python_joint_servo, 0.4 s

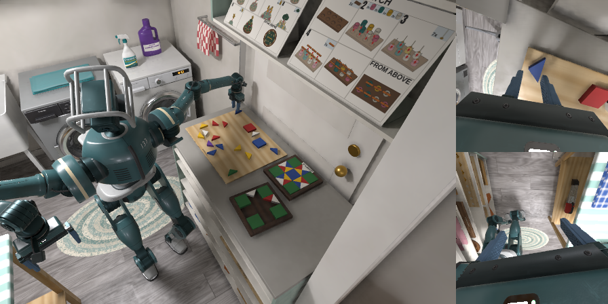R joints 10 120 16 113 -52 100 -152, 307 -370 313, 0 0 -100, 0 -100 0, 110. L joints 92 123 -100 46 -86 84 5, -53 794 48, -1 -1 -100, 99 -15 0, 37. Torso joints 372. Base. Camera 912 -261 1099, -49 50 -72, 71 70 0
right.servo_j([0.171, 2.091, 0.282, 1.977, -0.906, 1.748, -2.645])
right.gripper.move(0.110)
left.servo_j([1.611, 2.143, -1.739, 0.807, -1.497, 1.466, 0.080])
left.gripper.move(0.037)
torso.move(0.372)
base.move(0.000, 0.000, 0.000)

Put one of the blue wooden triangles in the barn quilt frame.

right.servo_j([0.172, 2.090, 0.281, 1.977, -0.906, 1.748, -2.645])
left.servo_j([1.640, 2.117, -1.780, 0.772, -1.492, 1.448, 0.071])
